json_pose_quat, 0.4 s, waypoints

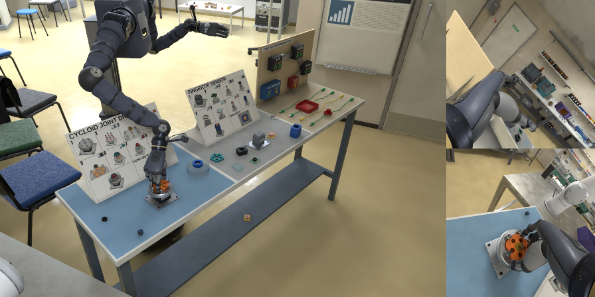R 312 -644 76, 0 0 -100, -10 -100 0, 39, tips 16 10 125, 15 84 125, 7 43 68, -10 42 60, -22 40 54. L 460 167 465, 35 -93 -7, -94 -35 -6, 96, tips 15 12 123, 21 -106 124, 4 -106 125, -13 -107 122, -28 -104 102. Base. Camera 636 -1690 963, -6 83 -56, 100 8 1
{"right": {"position": [0.312, -0.644, 0.076], "rotation": [0.000, -0.999, 0.048, 0.000], "gripper": 0.039, "thumb": [0.016, 0.010, 0.125], "index": [0.015, 0.084, 0.125], "middle": [0.007, 0.043, 0.068], "ring": [-0.010, 0.042, 0.060], "little": [-0.022, 0.040, 0.054]}, "left": {"position": [0.460, 0.167, 0.465], "rotation": [0.371, 0.589, -0.433, 0.572], "gripper": 0.096, "thumb": [0.015, 0.012, 0.123], "index": [0.021, -0.106, 0.124], "middle": [0.004, -0.106, 0.125], "ring": [-0.013, -0.107, 0.122], "little": [-0.028, -0.104, 0.102]}, "base": [0.000, 0.000, 0.000]}

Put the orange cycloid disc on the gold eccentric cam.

{"right": {"position": [0.313, -0.644, 0.075], "rotation": [0.002, -0.999, 0.048, 0.000], "gripper": 0.047, "thumb": [0.016, 0.005, 0.125], "index": [0.015, 0.091, 0.125], "middle": [0.007, 0.043, 0.067], "little": [-0.021, 0.040, 0.054]}, "left": {"position": [0.460, 0.166, 0.465]}}
